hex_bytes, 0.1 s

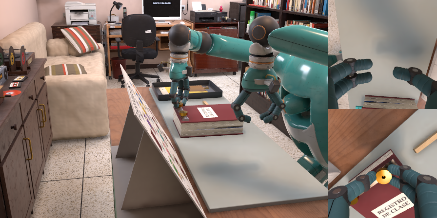R 51 392 1146, 0 100 1, 46 -1 89, 18, tips 0 -18 145, 12 17 146, -12 18 146. L 241 341 841, 1 100 -1, -98 1 -18, 30, tips 0 24 129, 12 -23 131, -12 -23 130. Base. Camera 488, 0 34 94, 100 0 0

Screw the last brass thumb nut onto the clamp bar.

8008008007FF800873FFF80080080080080C806800800800800800800800800800C31800800800800800800800800800800800800
